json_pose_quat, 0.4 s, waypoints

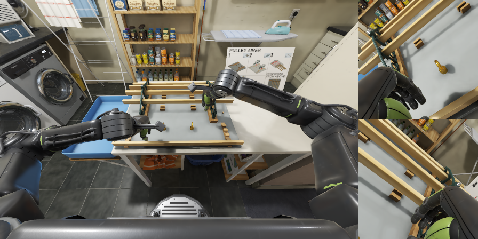R 526 -129 137, -2 -1 -100, 100 2 -2, 18, tips 15 31 125, 21 64 126, 4 63 126, -13 64 122, -27 66 109. L 380 140 107, -2 -1 -100, -100 -1 2, 18, tips 15 -30 125, 21 -63 125, 4 -63 125, -13 -64 122, -28 -66 109. Base. Head 0 50. Camera 100 0 546, 64 0 -77, 0 -100 0
{"right": {"position": [0.526, -0.129, 0.137], "rotation": [0.004, -0.700, -0.714, 0.008], "gripper": 0.018, "thumb": [0.015, 0.031, 0.125], "index": [0.021, 0.064, 0.126], "middle": [0.004, 0.063, 0.126], "ring": [-0.013, 0.064, 0.122], "little": [-0.027, 0.066, 0.109]}, "left": {"position": [0.380, 0.140, 0.107], "rotation": [0.011, 0.711, -0.703, -0.007], "gripper": 0.018, "thumb": [0.015, -0.030, 0.125], "index": [0.021, -0.063, 0.125], "middle": [0.004, -0.063, 0.125], "ring": [-0.013, -0.064, 0.122], "little": [-0.028, -0.066, 0.109]}, "base": [0.000, 0.000, 0.000], "head": [-0.001, 0.870]}

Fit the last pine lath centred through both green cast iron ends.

{"right": {"position": [0.397, -0.130, 0.119], "rotation": [0.014, -0.704, -0.710, 0.011], "ring": [-0.013, 0.063, 0.122]}, "left": {"gripper": 0.019, "middle": [0.004, -0.064, 0.125], "little": [-0.028, -0.066, 0.110]}}
